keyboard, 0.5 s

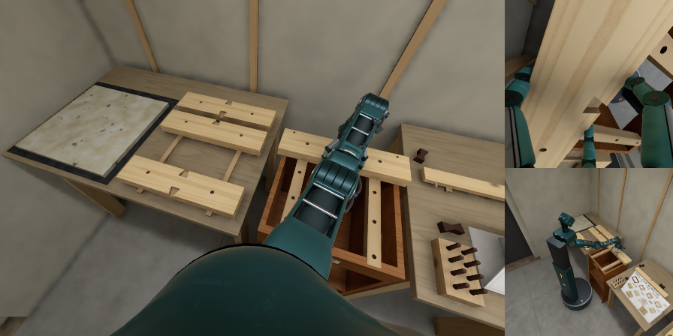R 322 610 473, -7 98 -21, -31 -22 -92, 131, tips 0 -92 148, 56 33 155, -56 32 154. Base. Camera 698, 0 82 58, 100 0 0

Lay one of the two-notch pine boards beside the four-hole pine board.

> z17 thumb 0 -16 -8 index 20 11 -10 middle -20 12 -9
